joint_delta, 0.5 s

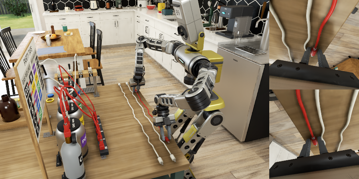R joints 98 45 -126 121 -110 85 -17, 353 -269 777, 4 -41 -91, 99 11 0, 25. L joints 94 60 -125 131 -114 91 -7, 286 317 776, -5 43 -90, -99 -11 0, 25. Torso joints 338. Base. Camera 591 1204 1535, -14 -88 -45, -99 16 -2

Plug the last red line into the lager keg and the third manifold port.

R498499499499498499502475 L501500498500499498501475 B500500500
